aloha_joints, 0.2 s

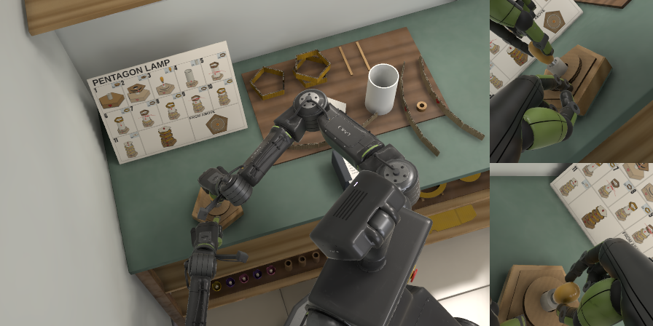R joints 79 27 -90 107 40 -94 98, 511 -86 104, 4 -2 -100, 94 -33 4, 15, tips 13 26 124, 18 68 125, 7 45 70, -10 42 62, -21 40 56. L joints 55 36 -75 106 52 -45 13, 458 11 35, 8 -14 -99, -55 82 -16, 0, tips 32 -78 94, 29 -110 121, 6 -40 64, -10 -37 58, -22 -37 55. Torso joints 391. Base. Camera -68 450 1740, 30 -36 -88, -87 -48 -9
[0.953, 0.636, -1.314, 1.851, 0.913, -0.785, 0.230, 0.00, 0.032, -0.078, 0.094, 0.029, -0.110, 0.121, 0.006, -0.040, 0.064, -0.010, -0.037, 0.058, -0.022, -0.037, 0.055, 1.374, 0.478, -1.579, 1.862, 0.692, -1.636, 1.719, 0.16, 0.013, 0.026, 0.124, 0.018, 0.068, 0.125, 0.007, 0.045, 0.070, -0.010, 0.042, 0.062, -0.021, 0.040, 0.056, 0.391, 0.000, 0.000, 0.000]

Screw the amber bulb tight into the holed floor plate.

[0.955, 0.627, -1.321, 1.841, 0.912, -0.800, 0.230, 0.00, 0.033, -0.078, 0.094, 0.029, -0.104, 0.123, 0.006, -0.040, 0.064, -0.010, -0.037, 0.058, -0.022, -0.037, 0.055, 1.374, 0.478, -1.579, 1.861, 0.692, -1.636, 1.718, 0.07, -0.001, 0.033, 0.124, 0.031, 0.061, 0.125, 0.007, 0.045, 0.069, -0.010, 0.042, 0.062, -0.021, 0.040, 0.055, 0.391, 0.000, 0.000, 0.000]
